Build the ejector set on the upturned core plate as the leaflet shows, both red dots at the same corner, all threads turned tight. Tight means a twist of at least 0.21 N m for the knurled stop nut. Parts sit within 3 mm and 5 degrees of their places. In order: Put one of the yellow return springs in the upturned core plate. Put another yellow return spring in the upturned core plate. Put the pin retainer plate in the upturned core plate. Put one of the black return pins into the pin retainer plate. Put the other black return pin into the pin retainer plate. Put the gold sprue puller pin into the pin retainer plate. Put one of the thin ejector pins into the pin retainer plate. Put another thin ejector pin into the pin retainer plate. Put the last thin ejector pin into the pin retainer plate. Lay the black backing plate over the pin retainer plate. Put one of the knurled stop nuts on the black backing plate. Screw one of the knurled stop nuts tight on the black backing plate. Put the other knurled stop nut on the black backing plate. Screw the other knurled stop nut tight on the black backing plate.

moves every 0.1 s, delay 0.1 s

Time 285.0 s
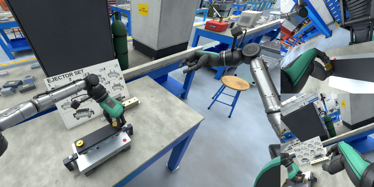C540 R547565373417555486484500599016t515525624i515568625m506544574r490540566l478539560e594580281 L470622341501600500414501551020t517474624i524438625m507438625r490457556l478458551e419555283 E485539

hold
hold
L501499499500499500500t499487496i499505498m499504498
L502499499500496500500t500495499i500502499m500502499
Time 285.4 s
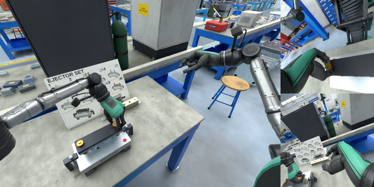C540 R547565373417555486484500599016t515525624i515568625m506544574r490540566l478539560e595580281 L471622341502600500414501552021t516474624i524438625m506438625r490457556l478458551e419555283 E485539

L502499499499490501500t501500500i500499500m500499500
L501499499499482501500t501501500i500498500e481498492
L500500500500468501500t501501499i500497500m500497500
L500500500500456501500t501500500i500497500m500497500
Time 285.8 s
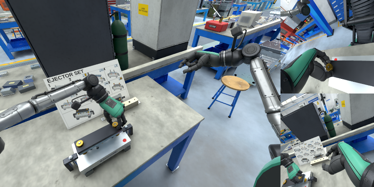C540 R547565373417555486484500599016t515525624i515568625m506544574r490540566l478539560e594580281 L471622341500600500403500525026t516478624i524437625m506437625r490457556l478458551e411555279 E485539

L499500499500453500500t501503500i500493500m500492500r500501501l500501501e461493478
L499500499500455500500t500504500i500492500m500492500r500503503
L499500500500459500500t499503500r500502506l500501504
L500500500500463500500t499500500i500497501r500501504
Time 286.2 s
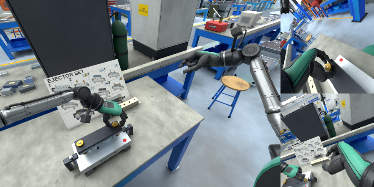C540 R547565373417555486484500599016t515525624i515568625m506544574r490540566l478539560e595580281 L471622341500600499408500461038t516481624i524429625m506428625r490460559l478460552e397551272 E485539

L500499500500466500500t499497500m500499501r500500503l501501506
L499500500500467500500r500500502
L499500500500466500500r500500502l501501504
L499500500500464500500r500500502
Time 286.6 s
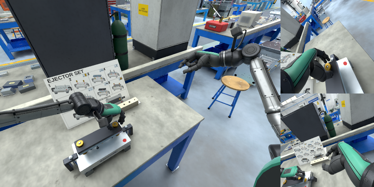C540 R547565373417555486484500599016t515525624i515568625m506544574r490540566l478539560e594580281 L471622341501600499438500421036t515479624i524428626m506427626r490460563l479461558e394546270 E485539

L499500501500459500500r500500502
L498500501500454501500m500502499r500500502e511515506
L497500501500449501500m499505498
L495500501500445501500m498509498
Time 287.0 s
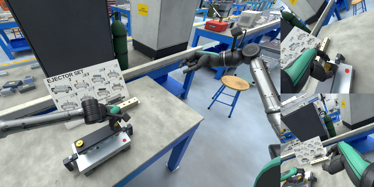C540 R547565373417555486484500599016t515525624i515568625m506544574r490540566l478539560e594580281 L470622342502600500499500400040t515478624i524428626m508420627r490460565l479461560e398552272 E485539

L497500499499444501500m498511497e536516520
L498500498499444502500m499507498r500500501
L500500498499444502500m500500501
L501500498499447501500m500497501e546513515
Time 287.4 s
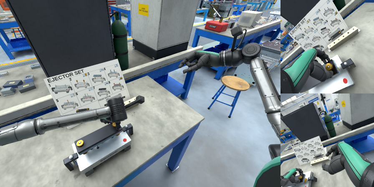C540 R547565373417555486484500599016t515525624i515568625m506544574r490540566l478539560e594580281 L470622342502600501580499440035t515478624i524428626m506430625r490460566l479461560e415560280 E485539

L501500498499466501500
hold
hold
hold
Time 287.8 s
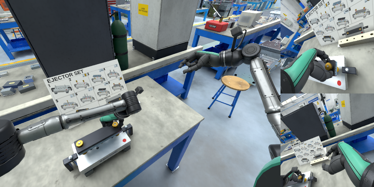C540 R547565373417555486484500599016t515525624i515568625m506544574r490540566l478539560e594580281 L470622341501600500590499457036t515478624i524428626m506428625r490460566l479461560e423561282 E485539

L499499499499501500500t500497500i500504499m501502500
L500500500499502500500t500495500i500506499m501504500
L500500500500502500500i500506500m500504500
Lt500496500m500505500
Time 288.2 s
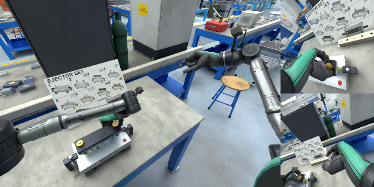C540 R547565373417555486484500599016t515525624i515568625m506544574r490540566l478539560e594580281 L470622341501600500589499455028t515475624i524433625m507431625r490460566l479461560e422561282 E485539

Lt500501500i500504500m500505500
Li500505500m500505500
L499500500500501500500i500505500m500505500
L500500500500504500500i499500500m500505500
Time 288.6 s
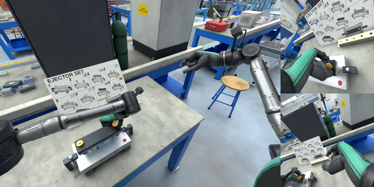C540 R547565373417555486484500599016t515525624i515568625m506544574r490540566l478539560e594580281 L469622341501600500589499454024t515476625i524437626m506437625r490460566l479461560e422561282 E485539

L501500500500515500500i500499500m500505500
L501500500500528500500t500495499i500504499m500501499
L501500500500540500500t500490498i499507498m500503498r500500498l500500498
L501500500500547499500r500500497l501500497e462485486
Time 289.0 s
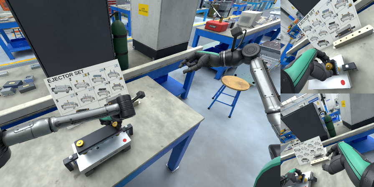C540 R547565373417555486484500599016t515525624i515568625m506544574r490540566l478539560e594580281 L470622341501600500565499424021t516475624i524438626m506438625r490460566l479461559e413559279 E485539

L501500500500550499500t500491498m500504498
L501500499500551499500t500489498i499507498m500505498r500500497l501500497e465484482
L501500499500549499500t500488497m499506498r500500497
L502500499500545499500t500486497i499508498l500500498
